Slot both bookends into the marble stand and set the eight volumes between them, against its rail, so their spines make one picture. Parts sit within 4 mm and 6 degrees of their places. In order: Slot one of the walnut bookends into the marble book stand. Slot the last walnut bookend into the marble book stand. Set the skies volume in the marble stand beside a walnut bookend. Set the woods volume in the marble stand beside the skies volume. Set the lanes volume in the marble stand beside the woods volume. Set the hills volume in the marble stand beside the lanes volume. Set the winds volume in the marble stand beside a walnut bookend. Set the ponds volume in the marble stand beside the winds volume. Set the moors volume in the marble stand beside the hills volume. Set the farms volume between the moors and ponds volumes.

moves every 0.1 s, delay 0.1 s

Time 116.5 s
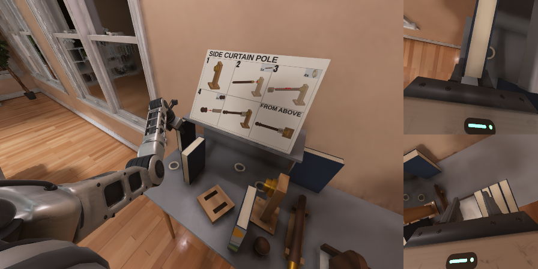C537 R624566257535587536572500431054e617533168 L472612403528587541582500443030e462578310 E524537

L500500500500500500490
L500500500500500500490
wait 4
L493494492e495507495
L485488482
L478483474
L474480467
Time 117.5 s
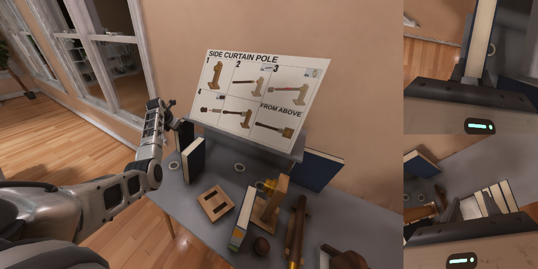C537 R624566257535587536572500431054e617533167 L466608396528587540582500443030e460583306 E524537

L470480461
L468479458
L470473458501503499500
L476466462501506499500e483507494
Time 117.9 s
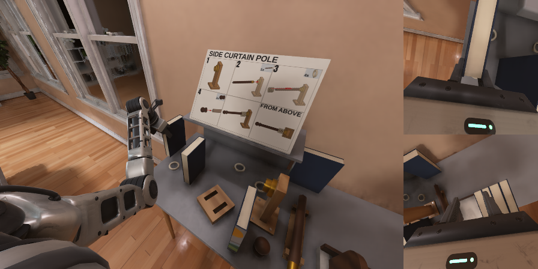C537 R624566257535587536572500431054e617533167 L455602381528587540582500442030e456591299 E524537

L485462475502507499500e468501500
L494463485502508500500e444495501
L499464489501509500500e435487502
L502459487501512499500e436476506
